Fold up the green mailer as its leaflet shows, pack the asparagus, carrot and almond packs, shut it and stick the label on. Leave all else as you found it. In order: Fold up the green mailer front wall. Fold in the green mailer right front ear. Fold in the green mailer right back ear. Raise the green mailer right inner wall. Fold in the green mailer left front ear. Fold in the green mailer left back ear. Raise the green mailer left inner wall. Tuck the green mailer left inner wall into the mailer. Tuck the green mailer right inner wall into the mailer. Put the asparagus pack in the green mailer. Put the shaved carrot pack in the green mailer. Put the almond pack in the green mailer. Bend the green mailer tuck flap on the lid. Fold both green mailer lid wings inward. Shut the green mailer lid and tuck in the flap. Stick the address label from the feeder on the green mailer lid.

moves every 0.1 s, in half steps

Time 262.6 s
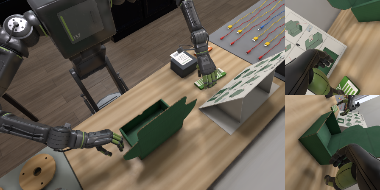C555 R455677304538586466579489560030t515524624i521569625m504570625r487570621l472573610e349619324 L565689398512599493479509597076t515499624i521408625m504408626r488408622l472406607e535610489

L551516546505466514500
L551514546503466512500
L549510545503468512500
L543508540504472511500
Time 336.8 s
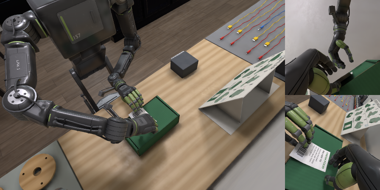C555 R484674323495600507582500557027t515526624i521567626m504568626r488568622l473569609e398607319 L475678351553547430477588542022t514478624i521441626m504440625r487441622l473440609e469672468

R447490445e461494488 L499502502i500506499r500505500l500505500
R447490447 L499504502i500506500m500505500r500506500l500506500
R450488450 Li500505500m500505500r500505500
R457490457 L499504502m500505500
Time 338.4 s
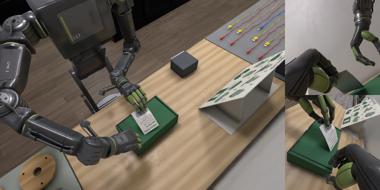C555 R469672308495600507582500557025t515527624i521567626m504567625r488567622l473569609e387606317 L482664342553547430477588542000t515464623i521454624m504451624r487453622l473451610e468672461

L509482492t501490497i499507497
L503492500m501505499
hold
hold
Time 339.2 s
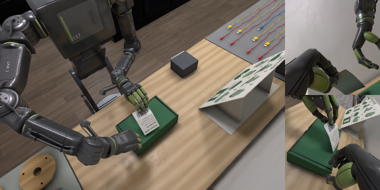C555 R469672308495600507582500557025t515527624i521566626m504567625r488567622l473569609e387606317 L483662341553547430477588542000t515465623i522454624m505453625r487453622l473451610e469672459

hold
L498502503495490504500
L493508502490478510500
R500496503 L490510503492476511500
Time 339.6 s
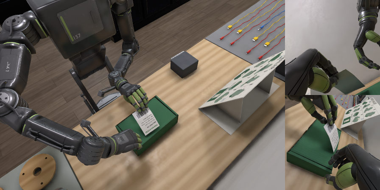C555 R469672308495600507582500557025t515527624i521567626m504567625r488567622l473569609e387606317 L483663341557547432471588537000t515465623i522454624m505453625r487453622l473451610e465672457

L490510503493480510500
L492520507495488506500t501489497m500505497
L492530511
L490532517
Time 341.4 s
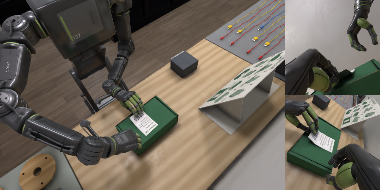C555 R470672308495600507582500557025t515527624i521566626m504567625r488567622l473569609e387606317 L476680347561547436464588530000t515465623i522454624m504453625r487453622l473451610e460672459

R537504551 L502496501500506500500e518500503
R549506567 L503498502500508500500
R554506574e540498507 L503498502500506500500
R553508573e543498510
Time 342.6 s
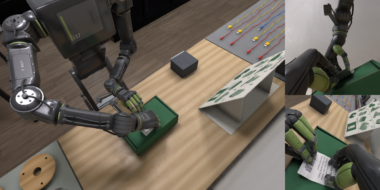C555 R488681332496600507582500557025t515527624i521566626m504566625r488567622l473569609e402610321 L477679347558547434465588532000t515465623i522454624m504453624r487453622l473451610e463672460

R499512502
R499512502
R497512500
Rm500502502 Lt501488496m502506496
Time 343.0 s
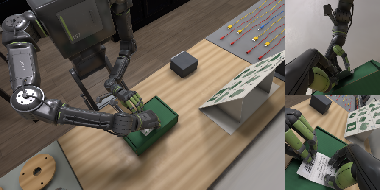C555 R488681333496600507582500557025t515526624i521566626m504566624r488567622l473569609e402610322 L477680347558547434465588532000t515465624i522454624m503453624r487453622l473451610e463672460

hold
Rm500503502
Rt499501500 Lm499505497
hold
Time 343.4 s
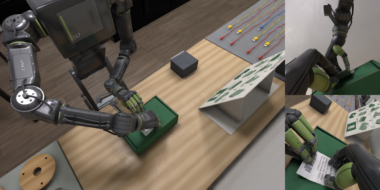C555 R488681332496600507582499557025t516526624i521566626m504565624r488567622l473569609e402610322 L477680347558547434465588532000t515465623i522454624m505453624r487453622l473451610e463672460

Rm499504502
Rm499504503
Rt499502500 Lm501506496
Rt499502500m499505503 Lt501494498i499503498m501503498
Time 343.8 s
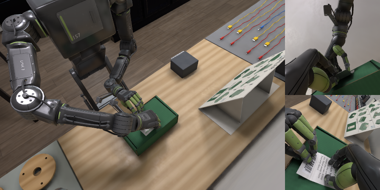C555 R488681333496600507582499557025t515526625i521566626m504565625r488567622l473569609e402610322 L477680347558547434465588532000t515465623i522454624m503453624r487453622l473451610e463672460

Lt500499500i500501500m501500500
Lt500502500i500498500m500498500r500498500l500498500
Rt499501500m499506503 Lt500504500i501496500m499496500r500495500l500495500
Lt500510500i501485500m499483500r500488501l500489500
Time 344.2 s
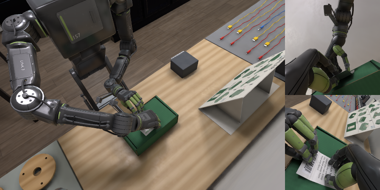C555 R488681333496600507582499557024t515527625i521566626m504565625r488567622l473569609e402610322 L477679347558547434465588532002t515468624i522452624m503450624r487450622l473448609e463672460

Lt500511500i500484501m500485501r500485500l499485501
Rm500507504 Lt500511500r500487500l500490500
Lt500507500i499494501m501496501l501494499
L499500502t500507501l500496499
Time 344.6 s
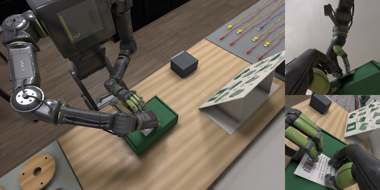C555 R488681333496600507582499557023t514528625i521566626m504565625r488567622l473569609e402610322 L477679347558547434465588532024t515476623i522437625m504436625r487435622l473436609e463672460

Rm499508504 Li499499500
L498500503t500511500i499495500m500496500r500496500l499494500
Rm499509504 L496496505t500511500
L493494510t500511500
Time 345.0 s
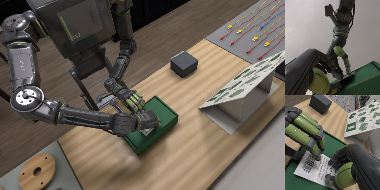C555 R488681333496600507582499557023t514528625i521566626m504565625r488567622l473569609e402610321 L477678347558547434465588532033t515481624i521432625m504433625r487432622l472430609e463672460

Rt500500499m499510504 L486496515
L486498515
Rt501499500m499511504 Lt499506500
L490500510
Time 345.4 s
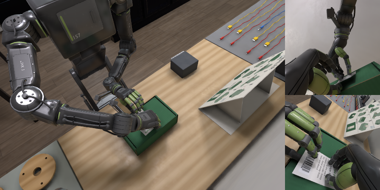C555 R488681332497600507582499557024t515527624i521566626m504566625r488567622l473569609e402610321 L475678349558547433465588532037t515484624i521432625m504432625r487431622l472429609e462672462

Rm499511504 Lt499504500
Lt499503500
hold
Lt499502500
Lt499501501
hold
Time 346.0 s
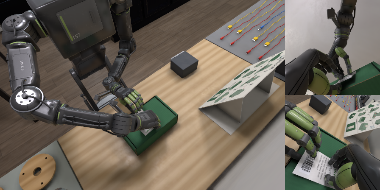C555 R488681332497600507582499557025t515527624i521566626m504567625r488567622l473569609e402610321 L475678349558547434465588532036t515483624i521432625m504432625r487431622l472429609e462672462

Rm500511504 Lt499500501
hold
L496494509t499500500
L488486519t499505499i500496500m500495500r500496500l500496500
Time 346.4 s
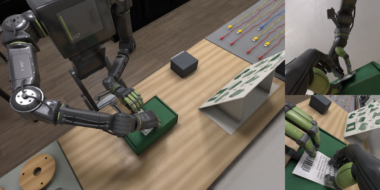C555 R488681332497600507582499557025t515527624i521566626m504567625r488567622l473569609e402610321 L474677350558547434465588532035t514482625i521432625m504432625r487431622l472429609e461672463

L489482532500502500500t500515499i500484500m500485500r500485500l500484500
L499482542503506502500t501525499i500473500m500477501r500475500l498475497
R498500503 L529484545509510504500t501523499i500470499m500470500r501473501l499474494
R495484504 L566486542515512506500t501516499m500476500r501480499l500482493e553490563
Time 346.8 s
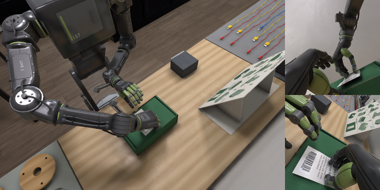C555 R488680332496600507582499557026t515527624i521566626m504569626r488567622l473569609e402610321 L475674358554551433465586537082t515505624i521406626m504409626r487408623l471405607e463671473

R488480516 L584484541516516509500t500508498i500491499m500484499r500488499
R477486530m500497499 L586482542516518509500t500503499i500497500r500492499l501496498
R475498533m500491497e482486491 L583482543517516508500i500497500
R478508526m500491497 L581482542517516508500
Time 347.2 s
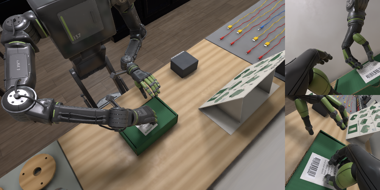C555 R484679337495600507582500557028t515527624i521566626m504573628r488567622l473569609e398607319 L494672367542563435465578553096t515512623i521395625m503394625r488394622l472396602e480666486

R487516518m500494498 L584484538517516508500
R494524508 L582484537518516509500
R498518503 L573486533516514509500
L561488529512512507500
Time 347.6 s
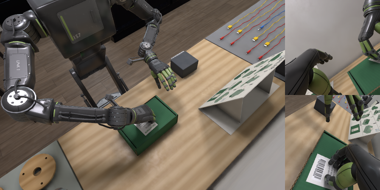C555 R483681340496600507582499557025t515526624i521566626m504565624r488567622l473569609e397608319 L512669375530574439467568566096t515512623i521396625m503393625r488393622l472396602e505650495

R493498500m500502501 L537492518509508504500
R491480498 L512496507
R483474512m500502501
R471482531
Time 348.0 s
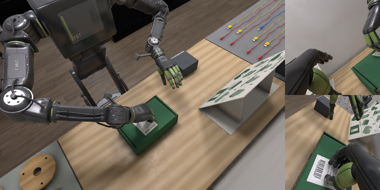C555 R482679340495600507582500557025t515527624i521566626m504567625r488567622l473569609e395606318 L517669377526577441468564570096t515512623i521396625m503393625r488393622l472396602e512643498

R471500535m500499500e485484494
R478510526m500499500e492492497
R486518515e497508500
R492526507
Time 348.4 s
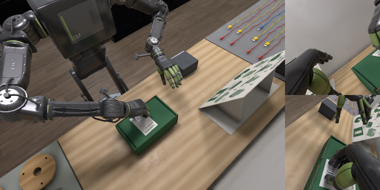C555 R477680346495600507582500557025t515527624i521566626m504567626r488567622l473569609e392605318 L517668378527577441468564570096t515512623i521396625m503393625r488393622l472396602e512643498

R496520502
R494512501m500502501
hold
hold
Rm500503502
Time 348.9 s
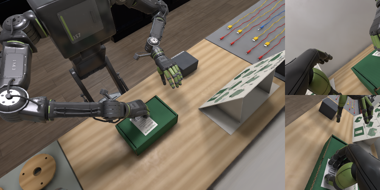C555 R477682346496600506582500557024t515527624i521566626m504565624r488567622l473569609e392606318 L517669378527577441468564570096t515512623i521396625m503393625r488393622l472396602e512643498

hold
Rm500504502
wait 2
Rt499500500m499505503
L498498499
L497500498
hold
Rm500506504
L498498499
Rm500507504
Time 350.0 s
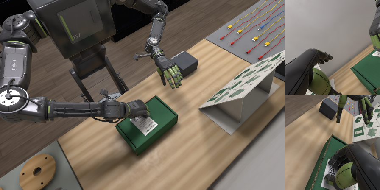C555 R477682347497600507582499557024t515527624i521566626m504565625r488567622l473569609e392606318 L516669377527577441468564570096t515512623i521396625m503393625r488393622l472396602e512643497

hold
Rm500508504
Rm500509504
hold
Rt500501501
Rm499510504
hold
Rm499510504
R496510499t501495500i500504500m499514504r500504500l500504500
R494500498t501481499i500516499m500524502r500515500l500515500
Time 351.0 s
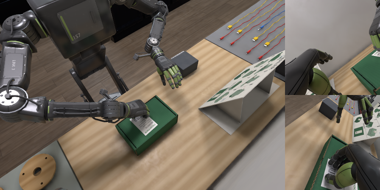C555 R477681346496600507582499557024t515528625i521567626m504566625r488568622l473570609e392606318 L516669377527577441468564570096t515512623i521396625m503393625r488393622l472396602e512643497

R492486497t501465498i500526500m500542499r500524501l498526498
R488472493t501466498i500531499m500555493r500529502l498530493
R482462487t500478499i500523500m500531495r500524500l500520493
R473464479t499489499m500504499r500516498l501510495
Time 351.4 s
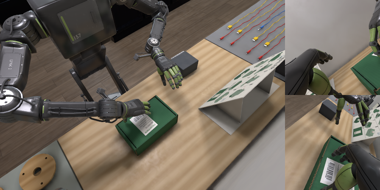C555 R475677344495600507582500557096t516491624i521600625m504619622r488599624l471601604e389603317 L517669377527577442468564570096t515512623i521396625m503393625r488393622l472396602e512643497

R466472472i500505499m500489503r500508498
R463476467m500489503e466486495
R464478465
R464480468
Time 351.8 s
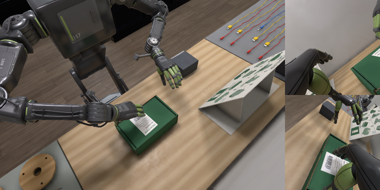C555 R467671337496600507582500557096t515488623i521605624m504607625r488607622l472605602e380600315 L516669377527577441468564570096t515512623i521396625m503393625r488393622l472396602e512643497

R463482469i500501500
R461480468
R463480467
R464480468
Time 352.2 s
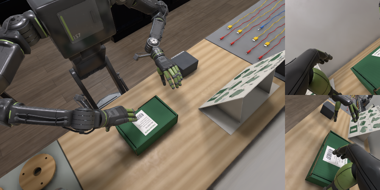C555 R459667330496600507582500557096t515488623i521604625m504607625r488607622l472605602e372599315 L516669377527577441468564570096t515512623i521396625m503393625r488393622l472396602e512643497

R464480468e469488501
R466480469e473488502
R471482473e479492501
R474486478e484494501
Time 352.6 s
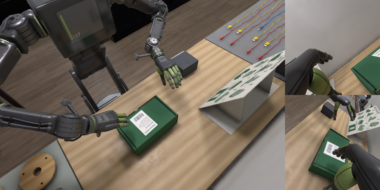C555 R452663323496600507582500557096t515488623i521604625m504607625r488607622l472605602e365597316 L516669377527577441468564570096t515512623i521396625m503393625r488393622l472396602e512643497

R478490483
R489490492
hold
hold
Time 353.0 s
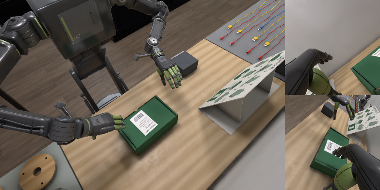C555 R449662321495600507582500557096t515488623i521604625m504607625r488607622l472605602e363596316 L516669377527577442468564570096t515512623i521396625m503393625r488393622l472396602e512644497

hold
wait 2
R497498500
hold
hold
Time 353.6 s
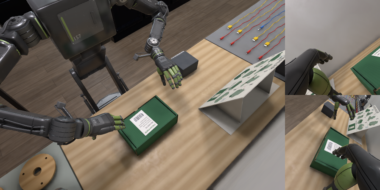C555 R449662320495600507582500557096t515488623i521604625m504607625r488607622l472605602e363596316 L516669377527577442468564570096t515512623i521396625m503393625r488393622l472396602e512644497

R499500502
hold
hold
hold
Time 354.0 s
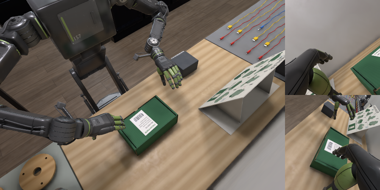C555 R449662320495600507582500557096t515488623i521604625m504607625r488607622l472605602e363596316 L516669377527577442468564570096t515512623i521396625m503393625r488393622l472396602e512644497

hold
hold
hold
hold
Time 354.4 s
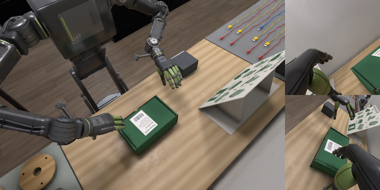C555 R449662320495600507582500557096t515488623i521604625m504607625r488607622l472605602e363596316 L516669377527577442468564570096t515512623i521396625m503393625r488393622l472396602e512644497

hold
